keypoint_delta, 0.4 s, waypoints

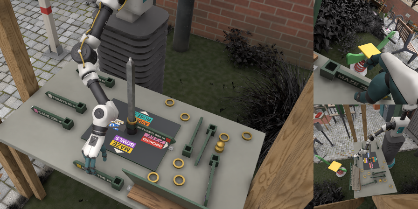R -196 1119 678, 9 97 -21, -46 -15 -88, 68, tips 15 5 125, 23 88 126, 6 90 125, -10 40 66, -22 39 59. Base. Camera 1187, 3 73 68, 100 -4 0

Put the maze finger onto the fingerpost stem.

R504541492486496471514504525t500513500i500485500m500483500r500500500l500500500 B500500500
